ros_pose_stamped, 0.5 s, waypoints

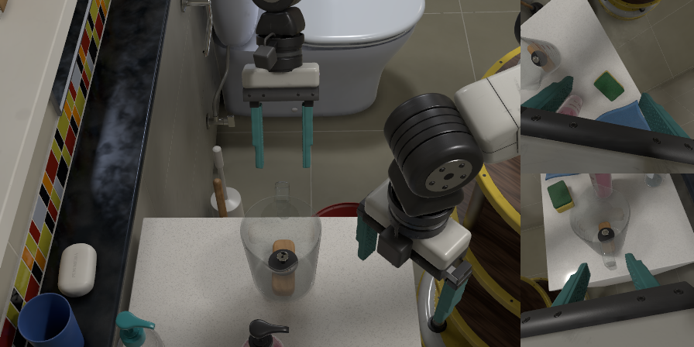R 537 -334 1038, 39 39 -84, 71 -71 0, 60. L 600 -51 1111, 0 0 -100, 0 100 0, 110. Camera 976 162 1892, -37 -47 -80, -73 68 -6
right_pose: {position: {x: 0.5367, y: -0.3338, z: 1.0383}, orientation: {x: -0.886, y: -0.365, z: -0.265, w: 0.111}}
right_gripper: {position: 0.0600}
left_pose: {position: {x: 0.6001, y: -0.0507, z: 1.1108}, orientation: {x: 0.000, y: -1.000, z: -0.001, w: 0.001}}
left_gripper: {position: 0.1100}

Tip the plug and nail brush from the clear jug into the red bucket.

right_pose: {position: {x: 0.5654, y: -0.3068, z: 0.9440}, orientation: {x: -0.868, y: -0.361, z: -0.313, w: 0.130}}
left_pose: {position: {x: 0.6003, y: -0.0509, z: 1.1106}, orientation: {x: 0.000, y: -1.000, z: 0.000, w: 0.000}}
